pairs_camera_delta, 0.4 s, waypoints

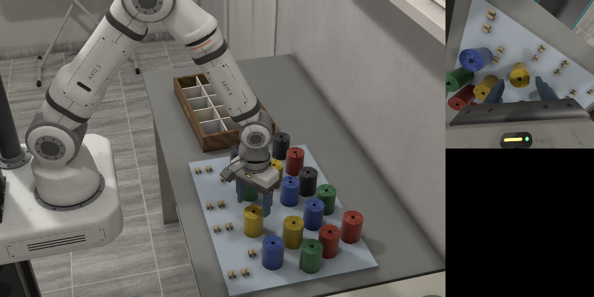R 75 135 1355, 1 80 61, -75 -39 53, 67. Base. Camera 1804, -1 -80 -60

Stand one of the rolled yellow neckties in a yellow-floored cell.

position x=+0 y=+19 z=+15 rotation rx=+0.0 ry=+0.0 rz=+0.1
